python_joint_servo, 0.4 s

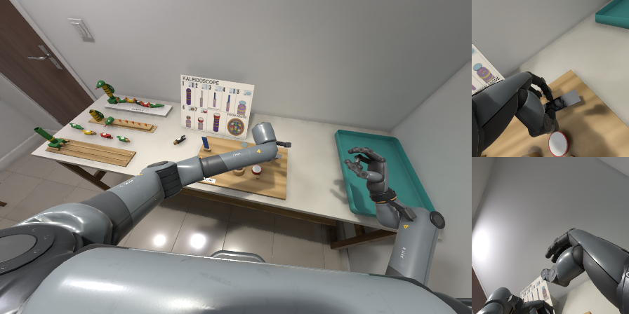R joints -17 12 34 106 130 -61 -19, 460 -348 286, 42 90 14, 79 -44 44, 24, tips 17 27 123, 25 67 124, 6 67 124, -13 40 67. L joints 48 12 -63 76 24 -66 65, 591 -107 107, -13 -10 -99, -98 17 11, 11, tips 17 -26 108, 25 -63 110, 6 -45 65, -13 -42 58. Torso joints 741. Base. Head 5 54. Camera 123 7 706, 58 5 -81, 9 -100 0
right.servo_j([-0.296, 0.211, 0.586, 1.856, 2.270, -1.056, -0.326])
right.gripper.move(0.024)
right.move_thumb(0.017, 0.027, 0.123)
right.move_index(0.025, 0.067, 0.124)
right.move_middle(0.006, 0.067, 0.124)
right.move_ring(-0.013, 0.040, 0.067)
left.servo_j([0.835, 0.210, -1.104, 1.334, 0.418, -1.155, 1.127])
left.gripper.move(0.011)
left.move_thumb(0.017, -0.026, 0.108)
left.move_index(0.025, -0.063, 0.110)
left.move_middle(0.006, -0.045, 0.065)
left.move_ring(-0.013, -0.042, 0.058)
torso.move(0.741)
base.move(0.000, 0.000, 0.000)
head.move(0.091, 0.943)

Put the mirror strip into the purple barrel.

right.servo_j([-0.117, 0.226, 0.522, 1.642, 2.290, -1.260, -0.631])
right.move_thumb(0.017, 0.026, 0.124)
right.move_index(0.025, 0.067, 0.125)
left.servo_j([0.902, 0.262, -0.991, 1.352, 0.805, -1.140, 0.764])
left.gripper.move(0.000)
left.move_thumb(0.018, -0.029, 0.107)
left.move_index(0.025, -0.059, 0.107)
